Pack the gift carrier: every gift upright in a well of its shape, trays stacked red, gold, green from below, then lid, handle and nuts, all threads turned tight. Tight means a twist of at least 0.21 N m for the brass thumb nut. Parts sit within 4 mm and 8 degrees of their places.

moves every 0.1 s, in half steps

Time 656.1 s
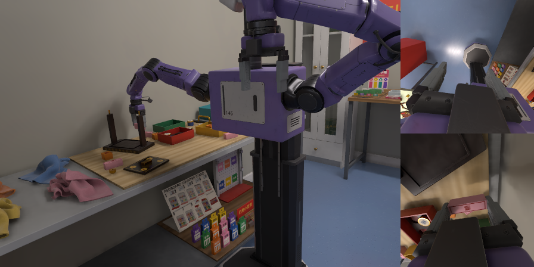C516 R398603675500600500430500571084e439518608 L533528435500600500430500572094e612501428

hold
hold
hold
B496500500
B485500499
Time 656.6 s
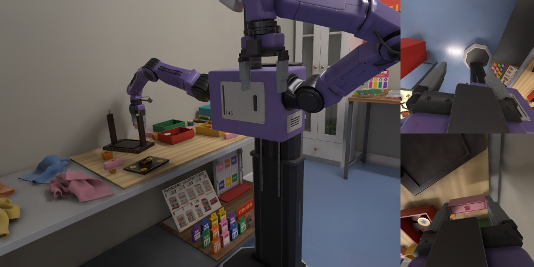C516 R398603675500600500430500571084e440518608 L534528435500600500430500572094e612501428

B469500498
B455500497
B445500497
R506498506498500501500 B442500497
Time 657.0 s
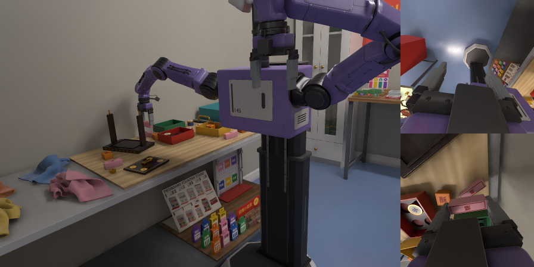C516 R410603687500600501430500572084e452518620 L545528447500600500431500572094e623501439

B445500497
B453500497
B466500498
B483500499
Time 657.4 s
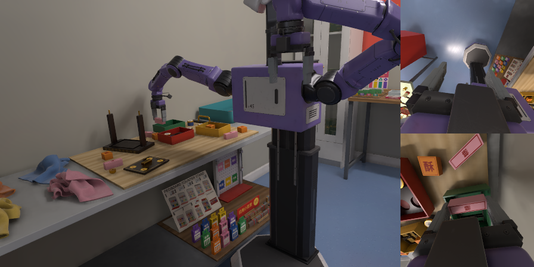C516 R426603702500600500431500572084e466519635 L559527461500600500431500572094e637501453

hold
hold
hold
hold
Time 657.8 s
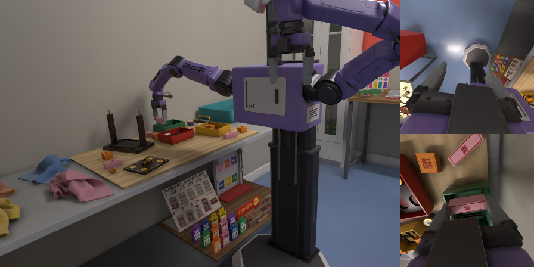C516 R426603702500600500431500572084e467519635 L558528461500600500431500573094e637501453

hold
hold
hold
hold
